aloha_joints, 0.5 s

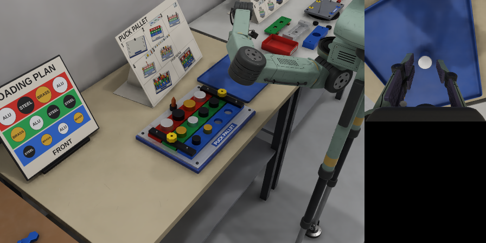R joints -64 106 79 125 70 89 50, 601 -11 56, 0 0 -100, 92 -39 0, 44. Torso joints 618. Base. Camera -58 1260 985, 45 -61 -66, -80 -60 1
[-1.117, 1.852, 1.378, 2.186, 1.228, 1.562, 0.877, 0.36, 0.618, 0.000, 0.000, 0.000]

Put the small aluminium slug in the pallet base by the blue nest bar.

[-1.115, 1.832, 1.417, 2.203, 1.268, 1.537, 0.869, 0.36, 0.618, 0.000, 0.000, 0.000]
